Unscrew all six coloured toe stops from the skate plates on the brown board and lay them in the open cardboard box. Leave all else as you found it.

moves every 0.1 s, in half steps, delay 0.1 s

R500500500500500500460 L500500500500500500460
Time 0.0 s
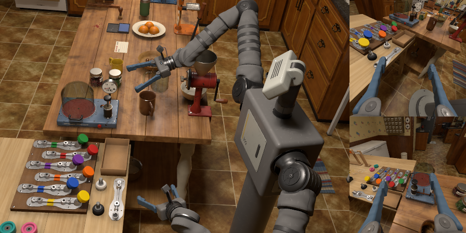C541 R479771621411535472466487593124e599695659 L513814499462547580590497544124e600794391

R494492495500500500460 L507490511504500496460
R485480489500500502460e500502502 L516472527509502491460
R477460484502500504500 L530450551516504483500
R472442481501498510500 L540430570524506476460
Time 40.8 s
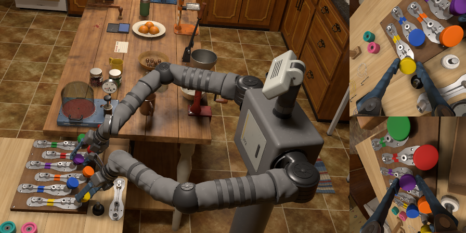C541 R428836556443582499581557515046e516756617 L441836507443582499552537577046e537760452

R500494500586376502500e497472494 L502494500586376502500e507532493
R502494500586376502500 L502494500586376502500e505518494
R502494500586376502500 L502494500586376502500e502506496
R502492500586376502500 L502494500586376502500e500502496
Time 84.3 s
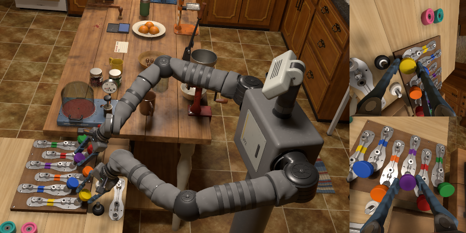C541 R429834556443582500456470585046e515746614 L443834507443582500421445527046e539766450

R502492498580384501500 L504494500580384501500e504520496
R502492500558416501500 L504494500558416501500
R502492498532454501500
L504494500512484501500
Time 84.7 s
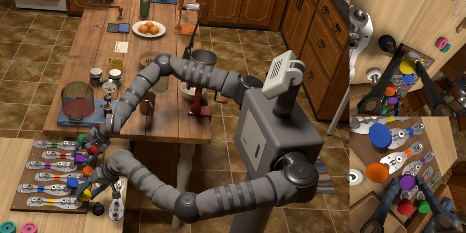C541 R429834556443582500421445528046e514742613 L443834507443582500426448456046e539769449

hold
hold
hold
R502492500498502500510 L504494500498504500510
R502492500492512499500 L504494500490512499509
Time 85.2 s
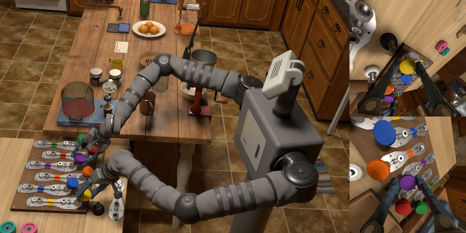C541 R429834556443582500420444523046e514742613 L443834507443582500428450452046e540769449

R502492500468546499500 L504494500468546499500
R502494498442582501500 L504496500442584499500
R502494498422610499500 L504496500422612499500
R504508502414622498500 L502500498414624498500
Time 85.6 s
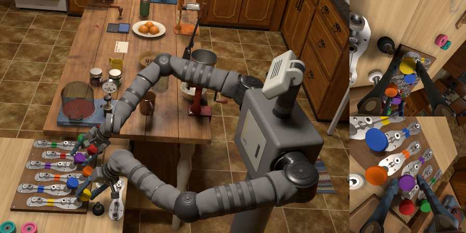C541 R428833555442582500428449548056e514743613 L443834507443582500421444475054e539767449

R500506502412624498500 L498502500412626498500
R500504500412626498500e503522508 L498500498412626498500
R500504502412626498500e503520508 L498500500412626498500
R500504502412626498500e503520506 L498502500412626498500
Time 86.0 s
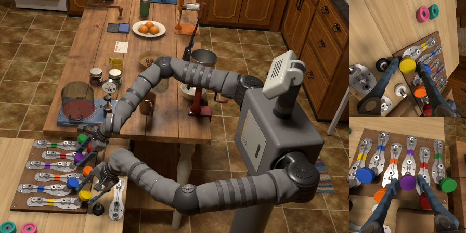C541 R429833556443582499484489598056e515747616 L443834507443582499434455560055e538759450

R500502502412626498500e503522508 L500502500412626498500
R498502500412626500500e503524506 L500502500412626498500
R498502500414624500500e503524506 L500500498414626498500
R498502500414624498500e503524506 L500500500414626498500
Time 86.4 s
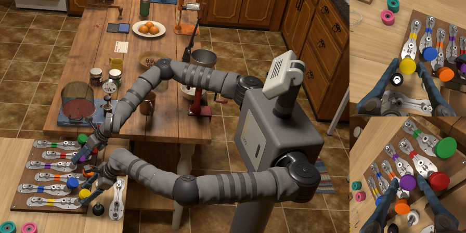C541 R429834556443582499553538576056e516751617 L443834507443582499497499600055e537752453

R500502500412624498500e503524506 L500500498414624498500
R500500500412626498500 L500502500412624498500
R500502500412626498500 L500500500412624500500
R500500500412626500500 L500500500412626498500
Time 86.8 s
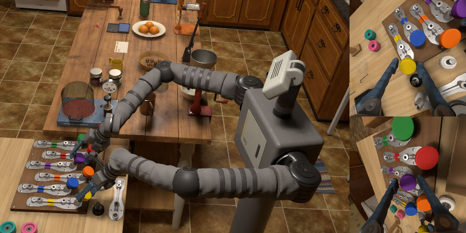C541 R428834556443582499582557498056e516755618 L443834507443582499562544565055e536746456

R500502500412626500500 L498498500412626498500e501482512
R500500500412626498500 L500500500412626498500e500494504
R500500500412626498500 L500500500412626498500e500498502
R500500500412626498500 L500500498412624498500e500502498
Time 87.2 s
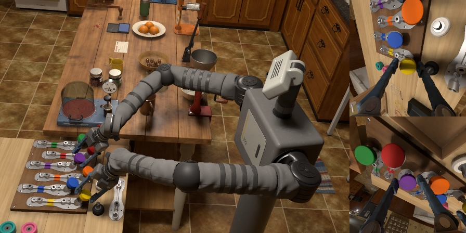C541 R428834556443582499550534420056e517760619 L443834507442582499580557481055e536742459

R500500500412626500500 L500500500412624498500e500498500
R500500500412626500500 L500500500412626498500e500502498
R500500500412624500500e504520502 L500500500412626498500e500502498
R500500500412624498500 L500500500412626498500e500500498
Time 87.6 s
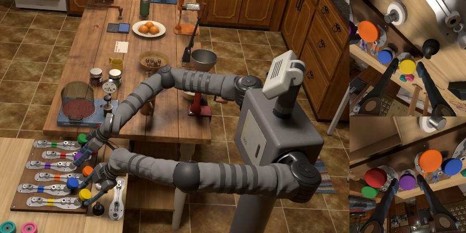C541 R428834556442582499480485403056e518764619 L443834507442582499538526411055e536742459

R500500500412624498500 L500500500412626498500
R500500500418618499500 L500500500418618499500
R500500500442586499500 L500500500442584499500
R500500500468546499500 L500500500468546499500
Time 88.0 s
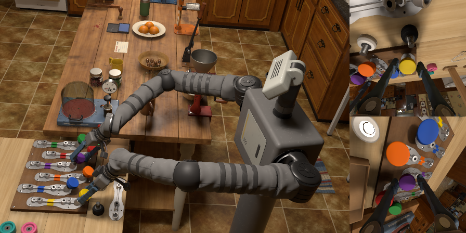C541 R428834556443582499426448458056e519768620 L443834507443582500468477408055e536741460

hold
hold
hold
hold
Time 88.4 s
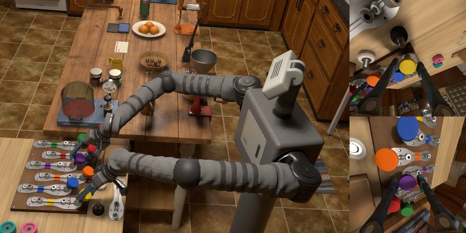C541 R428834556443582499419444481056e519769620 L443834507443582500450465421055e536740461

R500500500502498500481 L500500500502498500482
R500500500504496500500 L500500500504494500500
R500500500510486501500 L500500500510486501500
R500500500520472502500 L500500500520472500500
R500500500542440502500 L500500500542440502500
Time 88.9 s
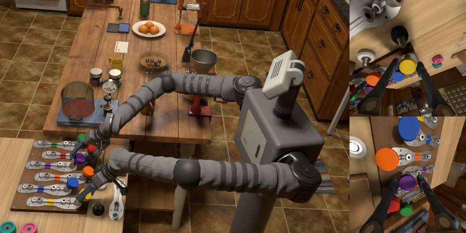C541 R428834556443582499420444478055e519769619 L443834507443582500453467418048e536740460

R498498502562410501500e494476499 L500500500562410501500
R498498502578388501500e494470499 L500500500578388501500
R498498500584380501500e492470497 L500500500584380501500
R498498500586378502500e494472497 L500500500586378502500
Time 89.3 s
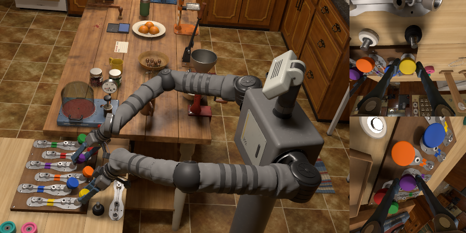C541 R429834556443582499441458431046e518766620 L443834507442582500494495400046e536743458

R498498500586376502500e494474497 L500500500586378502500
R498498500586376502500e494474497 L500500500586376500500
R498498500586376502500e494474497 L500500500586376500500
R498496500586376502500e494474497 L500500500586378500500
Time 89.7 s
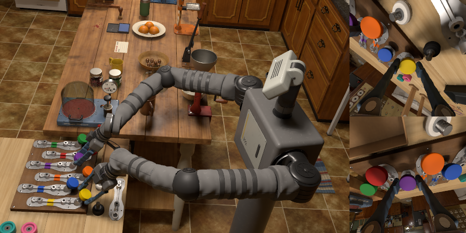C541 R429834556443582499506503400046e517762619 L443834507442582499559541430046e536748455

R498496500586376502500e496474496 L500498500586378500500
R498496500586374502500e496474496 L500498500586378502500
R498496500586374502500e496474496 L502498500588376502500
R500496500586374502500e496474496 L502498500588376502500
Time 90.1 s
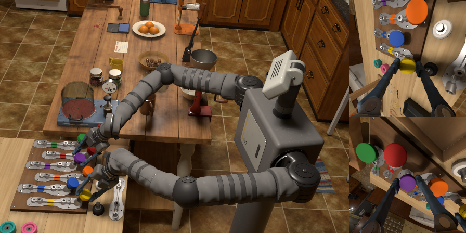C541 R429834556443582499567546441046e517758619 L443834507442582499581557510046e537754452

R500496500586376502500 L502498500586376502500
R500494500586376502500 L502496500586378502500
R500494498586376502500 L502496500586378502500
R500494498586376502500 L502496500586376502500e505524494
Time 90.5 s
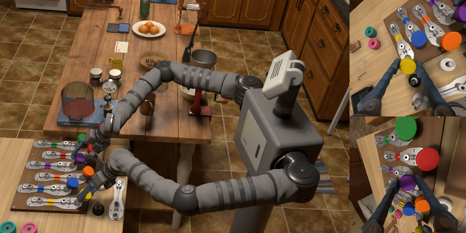C541 R429834556443582499579555525046e516754618 L443834507443582499544532584046e538762450

R502494498586376502500 L502496500586376502500e502512496
R502494500586378502500 L502494500586376502500e500500496
R502494500586378502500 L502494500586378502500e500496496
R502494500586376502500 L504494500586378502500e500496496
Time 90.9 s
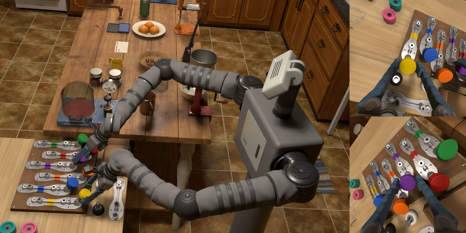C541 R429834556443582499534525591046e515750617 L443834507443582499475484596046e539766450

R502492500586376502500 L504494500586376502500e500498496
R502492500586376502500 L504494500586376502500e500498496
R502492500586376502500 L504494500586376502500e500498496
R502492500586376502500 L504494500586376502500e502510496
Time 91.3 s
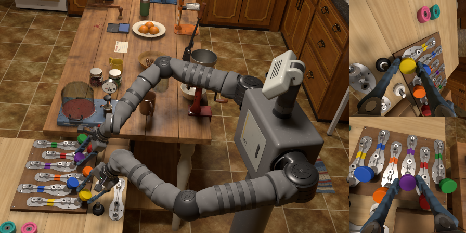C541 R429834556443582500464476590046e515746615 L443834507443582500424447538046e539766449

R502492500582382501500 L504496500580384501500
R502492500558416501500 L502500500558418499500
L500500500532456501500
hold
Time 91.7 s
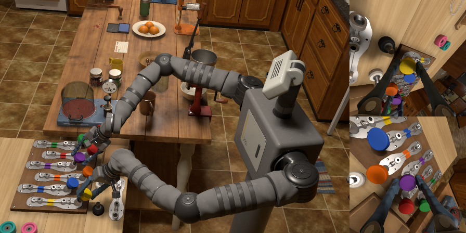C541 R429833556442582499422445531046e515743614 L443833507443582499425447460046e540768449

hold
hold
hold
R512486501
R526468502500502500500e509470517
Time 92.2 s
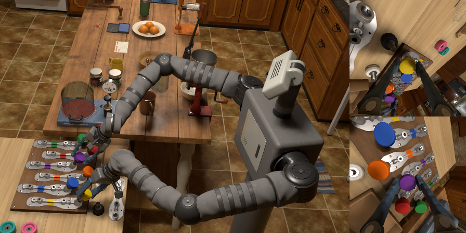C541 R429833556443582499420444523046e515742614 L443833507442582500428449452046e540769449

R547450512494516501500
R566442526484538501500
R580448545470568501500
R589460560460592502500
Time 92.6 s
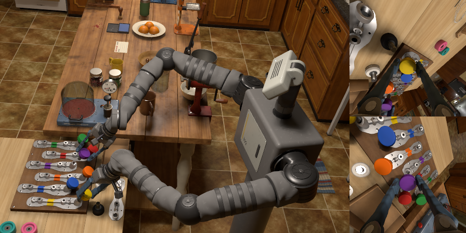C541 R436826557442581501423445532046e517737618 L443833507442582500428449452046e540769449

R590478568453608508500
R588494570451614512500e522506544
R584508572452616518500e519520540
R582520571452612520500e515522533
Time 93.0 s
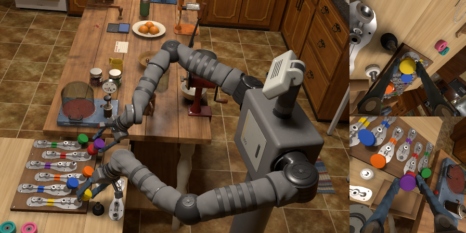C541 R450821568443581513457457580046e522734628 L443833507442582500428449452046e540769449

R577526565458600522500e514518527
R571528558466584521500
R558526547475564516500
R543520536483544511500
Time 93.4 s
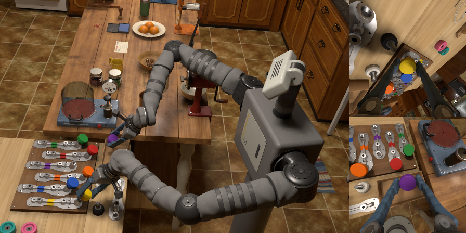C541 R464825579445579526515480597046e525737634 L443833507442582500428449452046e540769449

R526514522491526507500
R513506509496512504500
R504502502
hold
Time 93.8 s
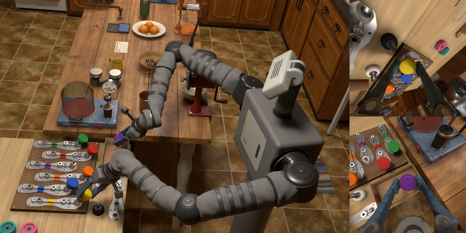C541 R469827584446578530535488593046e526739635 L443833507442582500428449452046e540769449

hold
R500510500
R500522498502500502500
R500536498e493532493
R500544498502500504500e492546495
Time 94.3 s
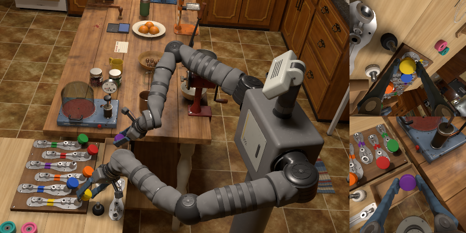C541 R469829584446578531536488593046e525740635 L443833507442582500428449452046e540769449

R500548500e494546497
R500548500500500502500
R500544500
R500538500
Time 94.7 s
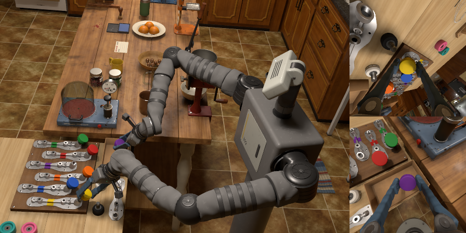C541 R469837583445577531536488593046e524747634 L443833507442582500428449452046e540769449

R500528500
R502522500
hold
hold
